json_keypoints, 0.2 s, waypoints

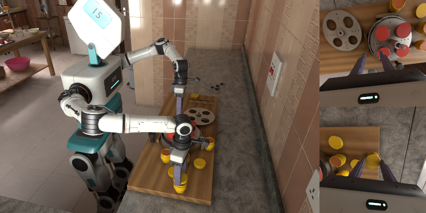R 564 -349 103, 0 0 -100, -15 -99 0, 57. L 485 70 154, -1 -1 -100, 2 -100 1, 52. Base. Camera 652 -1007 832, -22 83 -51, 97 25 -1
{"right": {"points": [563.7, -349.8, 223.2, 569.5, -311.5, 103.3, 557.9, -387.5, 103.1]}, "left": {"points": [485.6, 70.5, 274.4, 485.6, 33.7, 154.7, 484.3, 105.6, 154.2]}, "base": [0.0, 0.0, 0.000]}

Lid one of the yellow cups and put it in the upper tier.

{"right": {"points": [563.6, -349.9, 223.6, 568.7, -316.4, 103.6, 558.7, -382.7, 103.5]}, "left": {"points": [506.9, 118.3, 266.8, 506.6, 88.8, 146.8, 505.6, 147.5, 146.8]}, "base": [-0.1, 0.0, 0.000]}
